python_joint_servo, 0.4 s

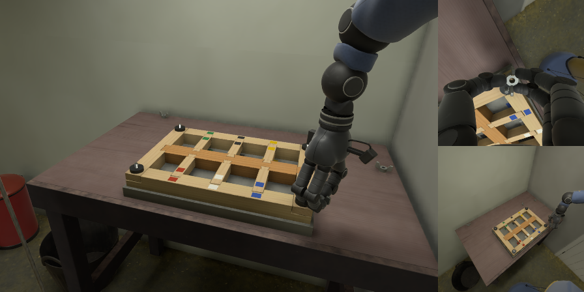R joints 82 102 -115 117 -60 -13 -36, 341 -693 103, 0 0 -100, -74 67 0, 11, tips 0 -19 158, 15 16 160, -15 14 159. Torso joints 918. Base. Camera -218 -532 499, 89 10 -45, 12 -99 3
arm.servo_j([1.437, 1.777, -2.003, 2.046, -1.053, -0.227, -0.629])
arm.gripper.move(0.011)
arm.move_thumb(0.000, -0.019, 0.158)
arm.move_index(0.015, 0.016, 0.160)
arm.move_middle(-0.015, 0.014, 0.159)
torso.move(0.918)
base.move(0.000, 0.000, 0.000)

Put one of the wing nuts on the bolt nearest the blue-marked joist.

arm.servo_j([1.434, 1.712, -1.988, 2.030, -1.096, -0.204, -0.569])
arm.gripper.move(0.000)
arm.move_thumb(0.000, -0.012, 0.155)
arm.move_index(0.015, 0.008, 0.155)
arm.move_middle(-0.015, 0.009, 0.157)
base.move(0.000, 0.000, 0.001)
